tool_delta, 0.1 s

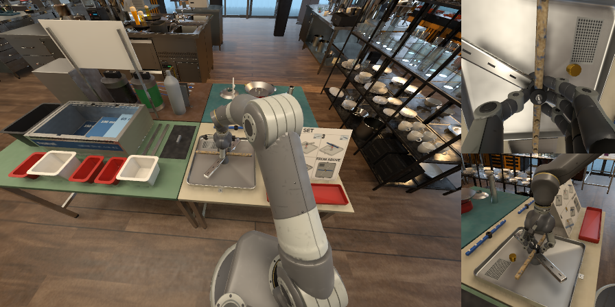R -40 706 581, 0 100 9, 8 -9 99, 27, tips 0 -26 176, 30 17 177, 0 24 178, -30 17 177. Base. Camera 789, 0 78 63, 100 0 0

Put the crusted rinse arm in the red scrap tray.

R500500499500500500484t500514495i500495499m500488497r500495499
